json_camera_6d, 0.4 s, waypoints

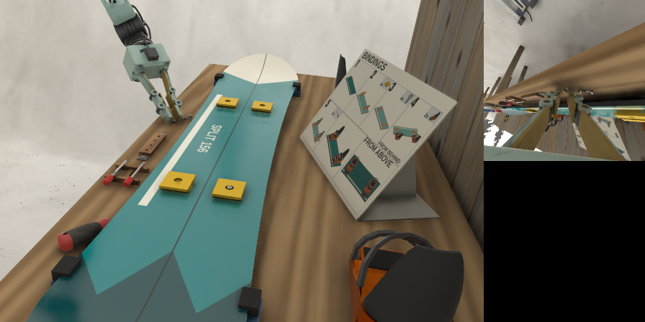R -209 -142 1320, 44 83 -33, 81 -22 54, 20. Base. Camera 483, 7 -89 -46
{"arm": {"position": [-0.209, -0.142, 1.320], "rotation": [-0.377, 0.510, 0.773, 0.814, -0.216, 0.539], "gripper": 0.020}, "base": [0.000, 0.000, 0.000]}

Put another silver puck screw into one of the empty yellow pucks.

{"arm": {"position": [-0.207, -0.159, 1.309], "rotation": [-0.390, 0.484, 0.783, 0.817, -0.211, 0.537], "gripper": 0.046}, "base": [0.000, 0.000, 0.000]}
